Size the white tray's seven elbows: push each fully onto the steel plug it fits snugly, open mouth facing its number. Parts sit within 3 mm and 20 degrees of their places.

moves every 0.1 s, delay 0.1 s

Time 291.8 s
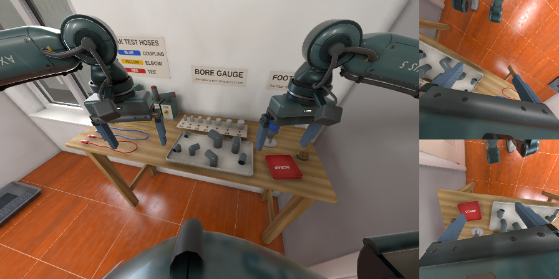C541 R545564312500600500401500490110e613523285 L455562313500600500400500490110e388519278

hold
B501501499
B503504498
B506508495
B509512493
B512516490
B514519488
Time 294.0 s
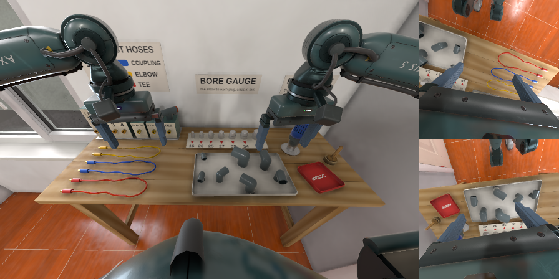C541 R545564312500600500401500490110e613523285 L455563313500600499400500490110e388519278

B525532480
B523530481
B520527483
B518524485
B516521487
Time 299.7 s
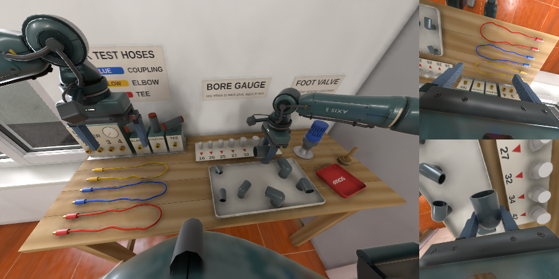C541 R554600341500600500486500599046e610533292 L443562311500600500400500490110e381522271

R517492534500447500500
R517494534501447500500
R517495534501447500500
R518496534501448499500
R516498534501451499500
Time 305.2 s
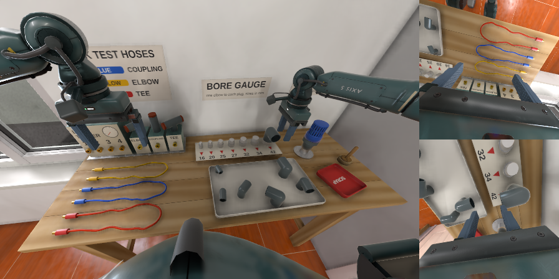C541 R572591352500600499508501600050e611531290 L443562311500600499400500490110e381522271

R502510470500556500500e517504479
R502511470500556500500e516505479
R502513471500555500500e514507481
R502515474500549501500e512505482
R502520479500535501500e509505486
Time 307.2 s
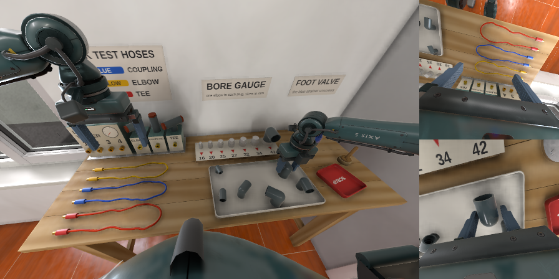C541 R573614330499600499599501513050e621539277 L443562311500600500400500490110e381522271

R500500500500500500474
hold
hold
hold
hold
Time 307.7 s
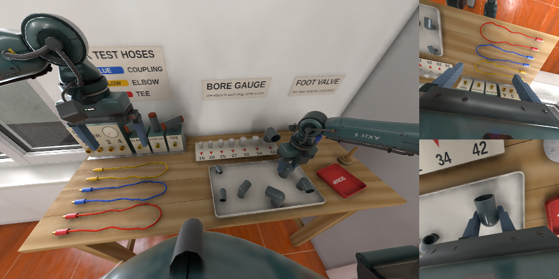C541 R573614330499600500599501513037e622539277 L443562311500600500400500490110e381522271

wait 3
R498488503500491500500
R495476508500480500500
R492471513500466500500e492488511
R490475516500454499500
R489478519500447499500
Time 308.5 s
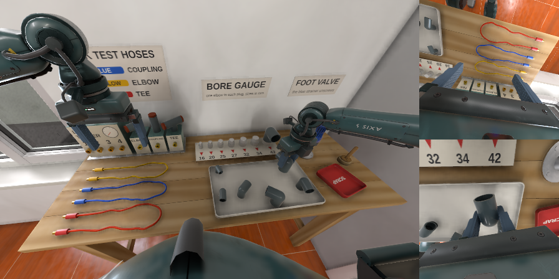C541 R571606333499600499592501540038e620536279 L443562311500600500400500490110e381522271

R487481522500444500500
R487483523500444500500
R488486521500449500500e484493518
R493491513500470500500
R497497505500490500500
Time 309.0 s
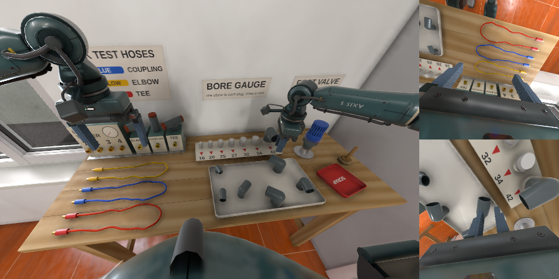C541 R564596344501600499519500598024e613532288 L443562311500600500400500490110e381522271

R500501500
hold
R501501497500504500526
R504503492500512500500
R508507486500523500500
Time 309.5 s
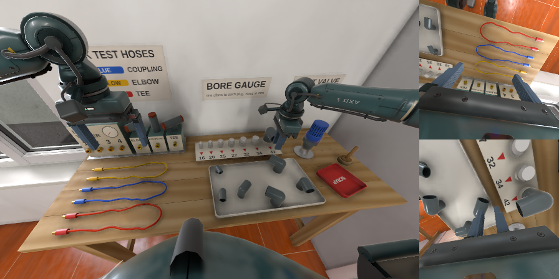C541 R564596345501600499512501599024e612532289 L443562311500600500400500490110e381522271

R510511481500534500500
R509514480500536501500
R506514485500528501500
R504510491500518500500
R502505496
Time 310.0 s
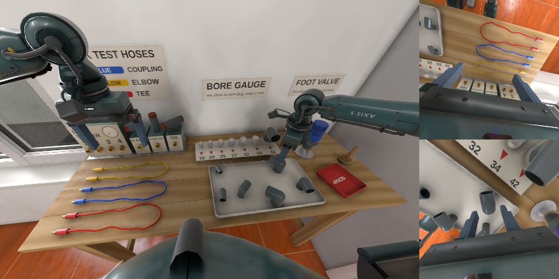C541 R568601337500600500559501580050e618535282 L443562311500600500400500490110e381522271

R501502499500502500500
hold
hold
R500509500
R500518500
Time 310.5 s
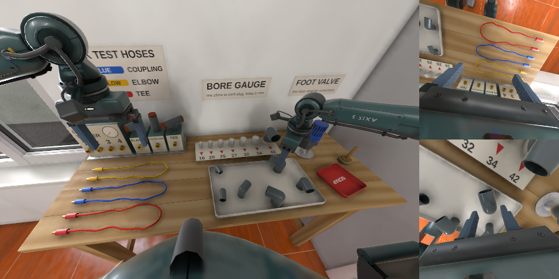C541 R568603336500600500565501576050e619535281 L443562311500600500400500490110e381522271

R500523500
R500522501500500499500e496503506
R500516501
R500511500
hold
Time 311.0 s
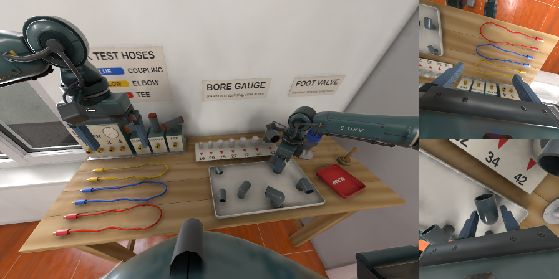C541 R568614336501600499565500576050e617538283 L443563311500600500400500490110e381522271

hold
R499500500500500500474
hold
R500500500
hold
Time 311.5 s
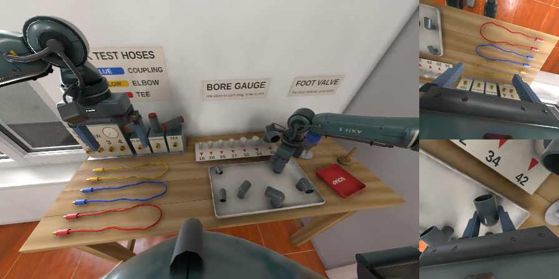C541 R568615335501600499565500576038e617538284 L443563311500600499400500490110e381522271

hold
hold
R498486503500491500500
R496473508500480500500
R492468514500464500500
R490470519500451500500
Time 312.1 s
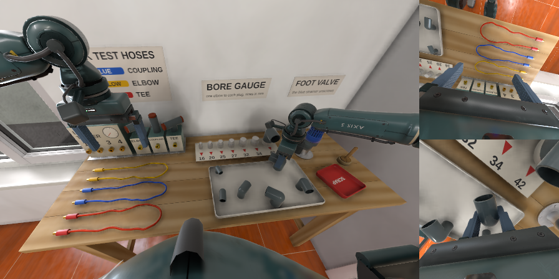C541 R568609337501600500554500584037e617537284 L443563311500600500400500490110e381522271

R488473523500445500500e485489516
R486476526500444500500e481488519
R485478528500443500500
R485480530500443500500
R485485532500443500500
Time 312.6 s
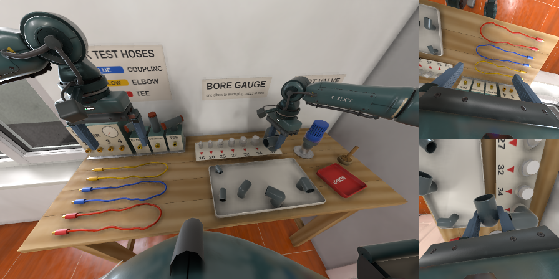C541 R561595350501600500461500592037e609531293 L443562311500600500400500490110e381522271

R486491533501443500500
R489503532501444500500
R492515530501446500500e475508518
R495522526501458500500e477509516
R498522521501473500500
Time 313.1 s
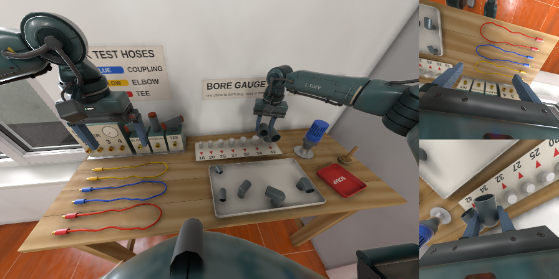C541 R555594367500600500401500515037e595533304 L443562311500600500400500490110e381522271

R499515512501487500500
hold
R500500500500499499500
hold
R500500500500500500500
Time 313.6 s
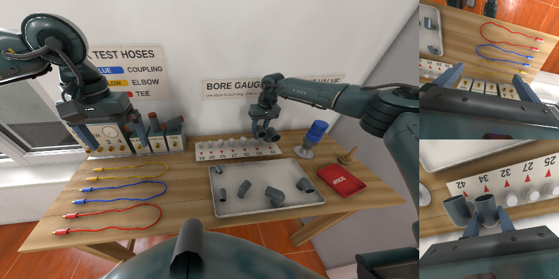C541 R554600372500600501401500489037e590536307 L443562311500600500400500490110e381522271

hold
R500503500
R500506500
R500509500
R500510500
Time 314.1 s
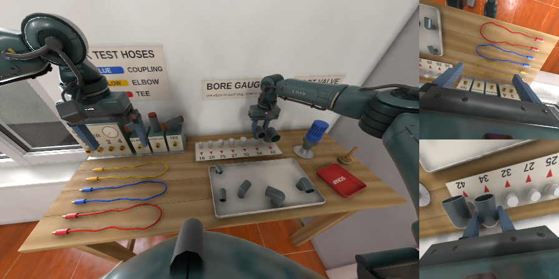C541 R554601372500600501401500489037e590536307 L443562311500600500400500490110e381522271

R500513500
R500517500
R500523500
R501528500
R501532500
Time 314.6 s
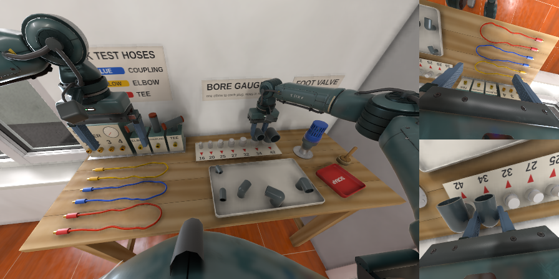C541 R554604373500600502401500490037e589538308 L443562312500600500400500490110e381522272

R501534500
R501530500
hold
hold
R501516500
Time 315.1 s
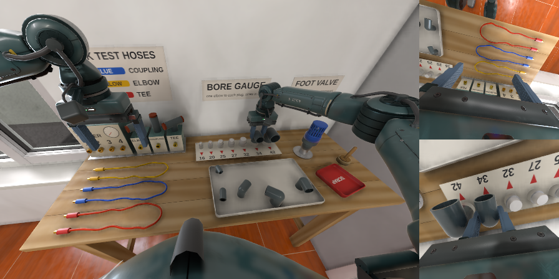C541 R554607374500600502401500490037e589540309 L443562312500600500400500490110e381522272

R501507500
R501502500
R501499500
hold
hold
R500499500499499500511
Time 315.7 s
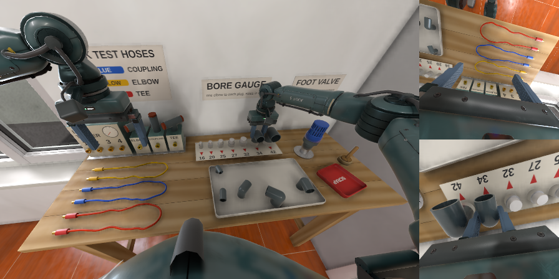C541 R554607372500600501401500490037e590539307 L443562311500600499400500490110e381522271

hold
R500499500
R500500500500500500500
R500494494500503500500
R501484484500508500500
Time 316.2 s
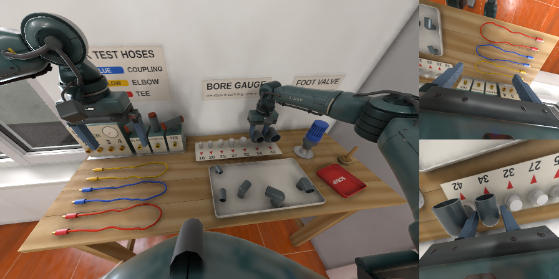C541 R554607372500600501401500489048e589539307 L443562311500600500400500490110e381522271

R503477472500521500500
R503477460499537500500
R502483453499548500500e531487477
R501491448499552500500e530490475
R500498445499554500500e529496474
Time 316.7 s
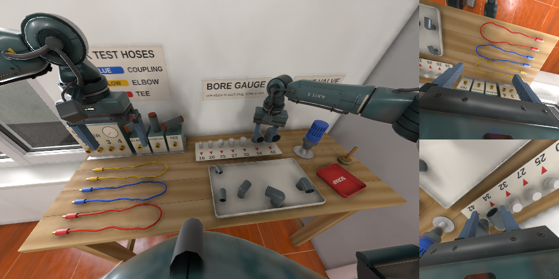C541 R555597356501600501407500537048e602533299 L443562311500600499400500490110e381522271

R500504445499555501500e526501475
R500506444499556501500e523500475
R500507443499556500500
R499507443499556500500
R499507444500555500500
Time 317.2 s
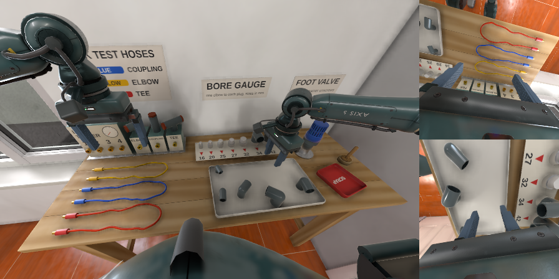C541 R555598327500600500481500598048e616532285 L443562311500600499400500490110e381522271

R500510448499548500500
R500512459499531500500
R500512472499516500500
R500507486
hold
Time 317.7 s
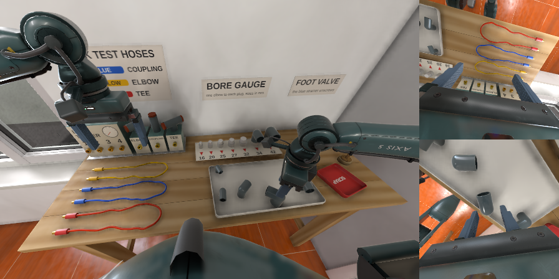C541 R554603303500600500549500587048e623536275 L443562311500600500400500490110e381522271

hold
hold
R500510500500500501500
R500519500500501501500
R500522500e499503503
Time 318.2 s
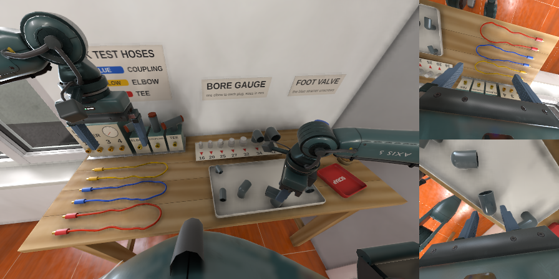C541 R554606302499600499550501587048e623537275 L443562311500600500400500490110e381522271

R500521501
R500516501
R500511500
R500505500
hold
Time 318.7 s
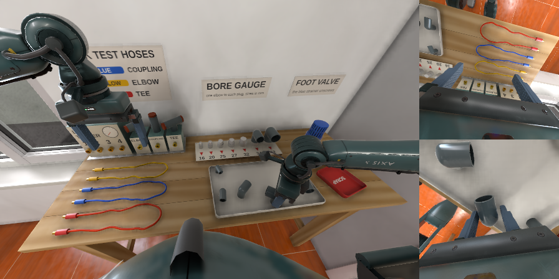C541 R554614302499600499550501586048e622539276 L443562311500600500400500490110e381522271

hold
R500500500500500500474
hold
hold
hold
hold
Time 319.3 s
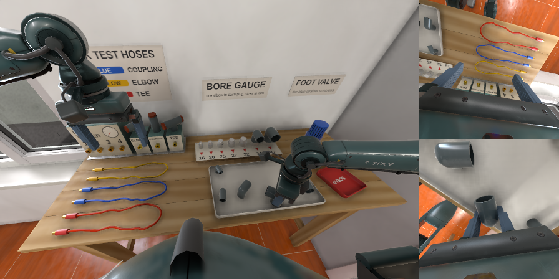C541 R554614302499600499550501586035e622539276 L443562311500600500400500490110e381522271

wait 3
R499485504500495500500
R497472511500487500500
R494468525500472500500
R490472539500457500500
R488481550500448500500e477487530
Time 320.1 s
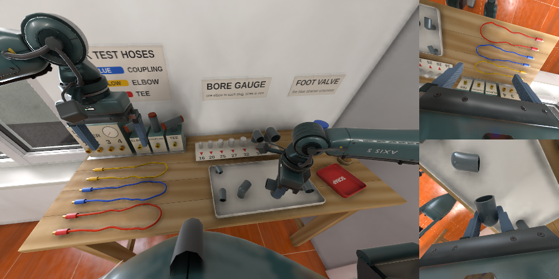C541 R553606307499600499531501595035e621536278 L443562311500600500400500490110e381522271

R487490555500444500500e474490532
R487494558501443500500e472493531
R487495558501443500500e470498530
R487496556501444500500e467499529
R487497555501445500500
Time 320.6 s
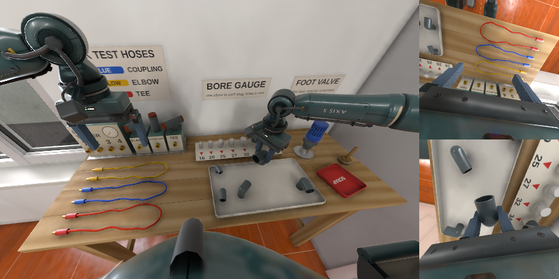C541 R547599336500600499437501578035e607532294 L443562311500600500400500490110e381522271

R487498556501446500500
R487499556501448500500
R490503548501461500500
R493507538501477500500
R496506522501490500500
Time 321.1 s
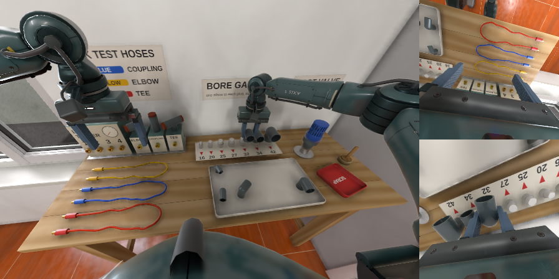C541 R540598365500600499400500498035e587534308 L443562311500600500400500490110e381521271

hold
R501501501
hold
hold
R500500500
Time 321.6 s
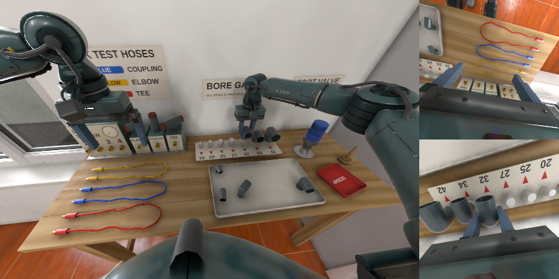C541 R539600371500600500401501489035e582536310 L443562311500600500400500490110e381522271

R500501500
R500504500
R499508501
R500510501
R500511500
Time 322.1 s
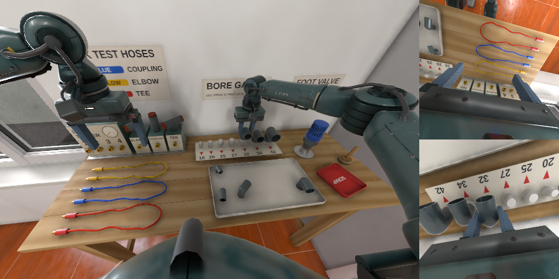C541 R539602371501600500401501489035e582537310 L443562311500600500400500490110e381522271

R500513500
R500518500
R500524500
R500528500
R500532500
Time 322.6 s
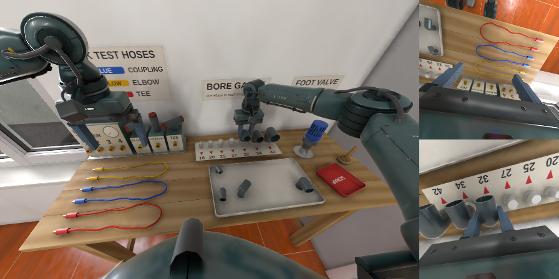C541 R539605372501600501401501489035e581539312 L443562312500600500400500490110e381522272

R500533500
hold
hold
hold
R500515500
R500506500
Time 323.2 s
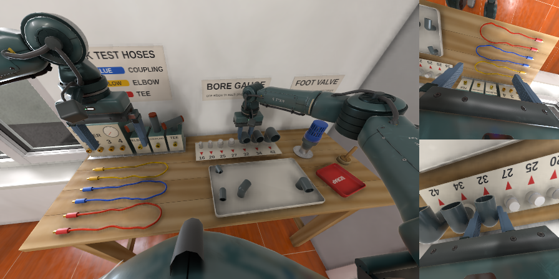C541 R539608372501600501401501489035e581540312 L443562312500600500400500490110e381522272

R500502500
R500499500
hold
R500498500
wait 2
R500498500499500500511
hold
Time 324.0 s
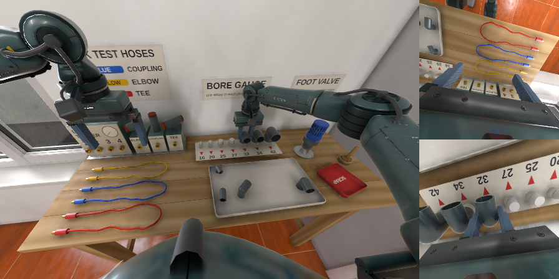C541 R539607371501600501401501489035e582539310 L443562311500600500400500490110e381521271

R500499500
hold
R500495495e504494498
R501483487e512488495
R506471477500501500500e523480489
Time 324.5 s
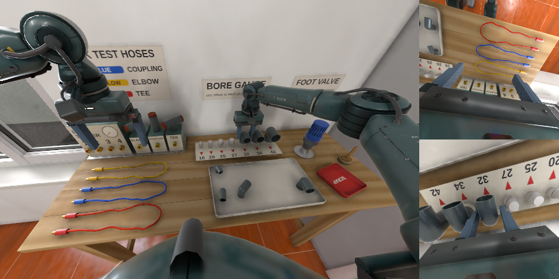C541 R539606370501600500401501489046e582539310 L443562311500600499400500490110e381522271

R512464465500502500500e534478482
R521468456500503500500
R531480451500504500500
R539496451499504500496
R544508452499504500500
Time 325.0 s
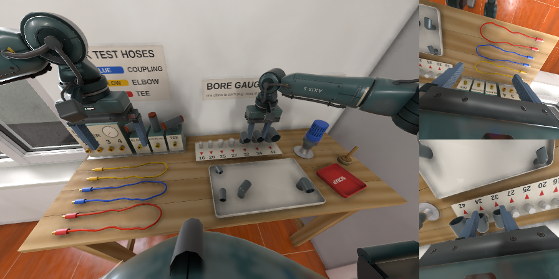C541 R547591351501600501400501494046e601530299 L443562311500600499400500490110e381522271

R546515454499503500500
R547517454499503500500
R546517455499504500500
R544518457499504500500
R539519462
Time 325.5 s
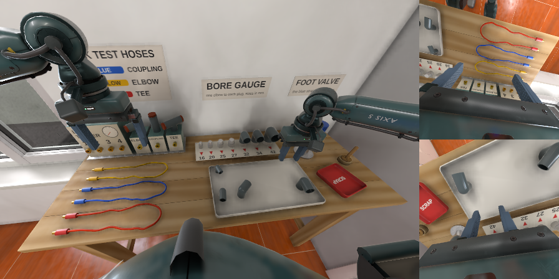C541 R571597327500600500400500500042e623536274 L443562311500600499400500490110e381522271

R528518473500501499500
R515513485
R506506494
R501502499
hold
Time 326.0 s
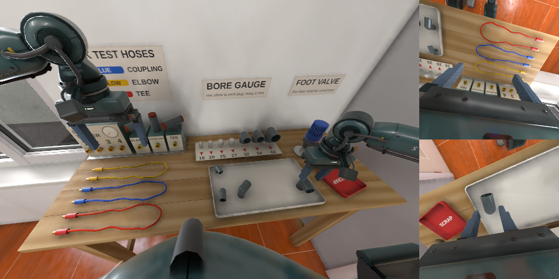C541 R583605314501600501400501502042e630540257 L443562311500600499400500490110e381522271

hold
R500506502
R499512503500500501500
R499519502
R500521501
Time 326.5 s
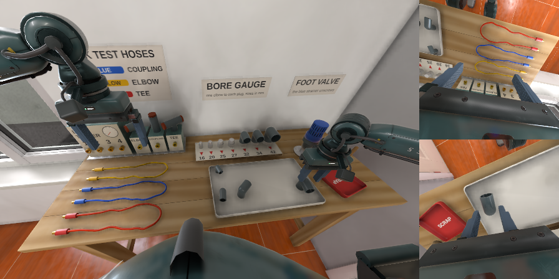C541 R583607315500600500400500502042e630540258 L443562311500600500400500490110e381522271

R500518500
R500513500
R500506500
R500502500
hold
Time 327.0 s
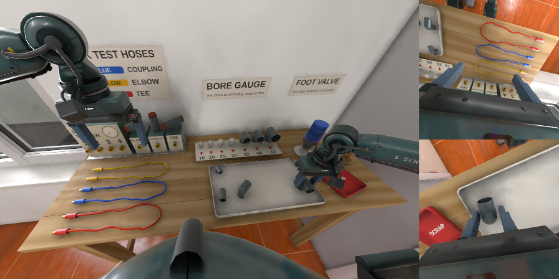C541 R583615315500600500400500502042e629541259 L443562311500600500400500490110e381522271

R500500500500500500475
hold
hold
hold
hold
hold
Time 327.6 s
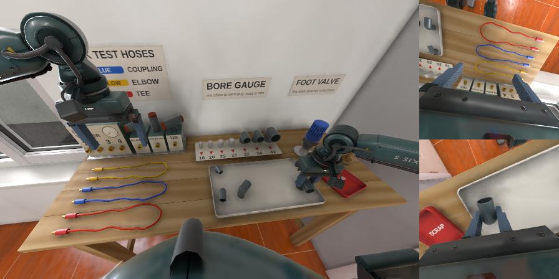C541 R583615315500600500400500502030e629541259 L443562311500600500400500490110e381522271

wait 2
R497486502
R492472506
R479465516500499500500e492488523 Le500500500
R465465526500497500500
R456473534499497499500
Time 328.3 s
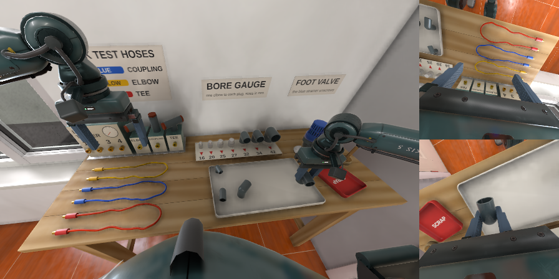C541 R579606318500600501400500502030e628539263 L443562311500600500400500490110e381522271

R450481537499497500500
R448486539500497500500
R448487539501497500500
R448487539501497501500
R448487540501497501500
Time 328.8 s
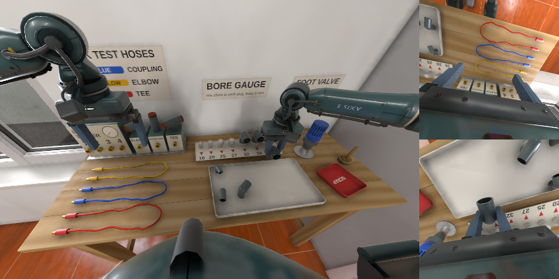C541 R553595338501600499400501496030e610532291 L443562311500600500400500490110e381522271

R449490542501497500500e447493536
R452496542500497500500e443495532
R463509541500497500500
R476521539501497501500
R490526531
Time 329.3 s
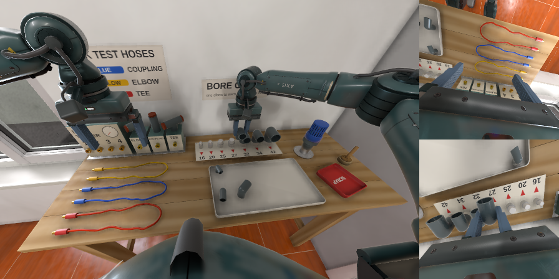C541 R528592360501600499400501491030e582530310 L443562311500600500400500490110e381522271

R497524523
R501515512
R501506504
hold
R501500500
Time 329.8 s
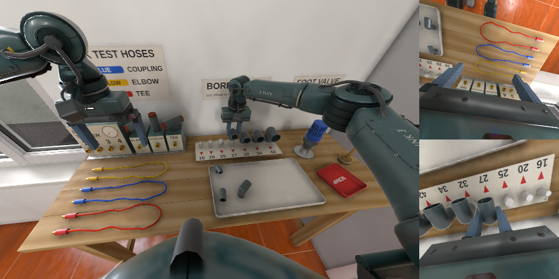C541 R525602370500600500401500489030e573536313 L443562311500600500400500490110e381522271

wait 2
R500503500
R500506500500500499500
R500509500
R500510500
R501512500
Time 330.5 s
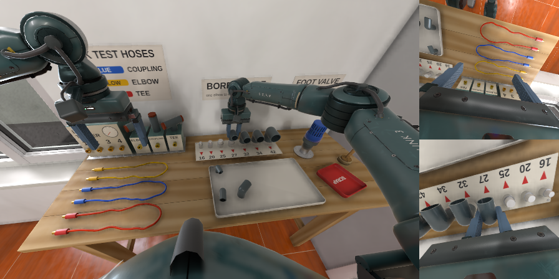C541 R525604369501600500401501489030e572537313 L443562311500600499400500490110e381522271

R501515500
R501521500
R501525500
R501529500
R501531500499500500500
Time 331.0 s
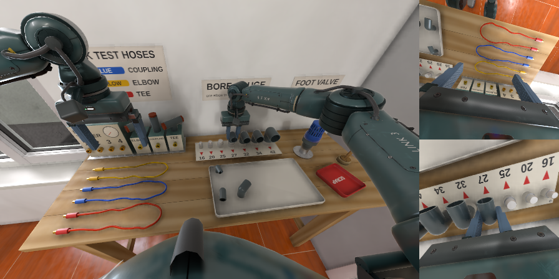C541 R525606370501600501401501490030e572539314 L443562312500600500400500490110e381522272

R501529500
hold
hold
R501514500
R501506500
